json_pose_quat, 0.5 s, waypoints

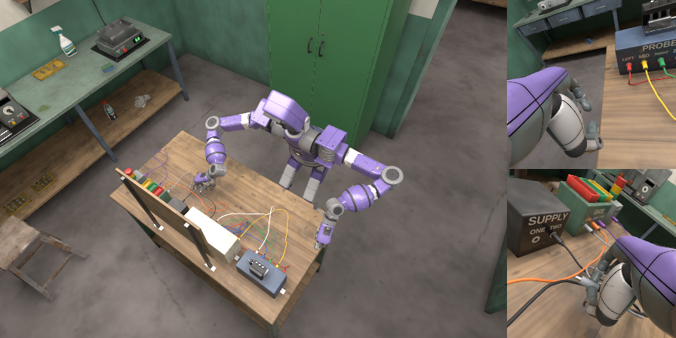R 498 -366 889, 13 -6 -99, 38 -92 10, 0, tips 18 36 105, 19 56 107, 7 46 63, -10 43 56. L 423 350 943, 10 -22 -97, -91 -42 0, 9, tips 17 -30 107, 18 -64 108, 6 -44 74, -10 -41 66. Base. Camera 1024 564 2427, -43 -40 -81, -60 80 -8
{"right": {"position": [0.498, -0.366, 0.889], "rotation": [0.042, 0.978, 0.196, 0.056], "gripper": 0.000, "thumb": [0.018, 0.036, 0.105], "index": [0.019, 0.056, 0.107], "middle": [0.007, 0.046, 0.063], "ring": [-0.010, 0.043, 0.056]}, "left": {"position": [0.423, 0.350, 0.943], "rotation": [0.065, 0.836, -0.534, 0.104], "gripper": 0.009, "thumb": [0.017, -0.030, 0.107], "index": [0.018, -0.064, 0.108], "middle": [0.006, -0.044, 0.074], "ring": [-0.010, -0.041, 0.066]}, "base": [0.000, 0.000, 0.000]}

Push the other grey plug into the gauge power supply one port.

{"right": {"position": [0.518, -0.376, 0.884], "rotation": [0.074, 0.996, 0.016, 0.039], "thumb": [0.021, 0.054, 0.095], "index": [0.023, 0.038, 0.095], "ring": [-0.010, 0.042, 0.056]}, "left": {"position": [0.422, 0.350, 0.943], "rotation": [0.064, 0.837, -0.534, 0.103], "thumb": [0.017, -0.030, 0.106], "index": [0.017, -0.064, 0.108]}, "base": [0.001, -0.001, 0.000]}
